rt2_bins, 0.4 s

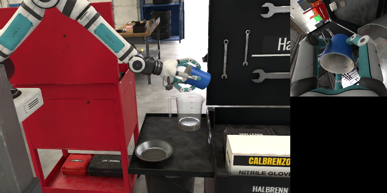R 276 -746 1221, 26 -91 -33, 94 32 -14, 71, tips 0 -43 146, 42 -13 146, 26 36 146, -25 35 146, -41 -13 146. Camera -818 -723 1581, 91 16 -38, 15 -99 -6

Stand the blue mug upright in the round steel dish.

0 91 152 121 184 136 114 165 128 128 128 128 128 128 128 128 128 128 128 128 128 128 128
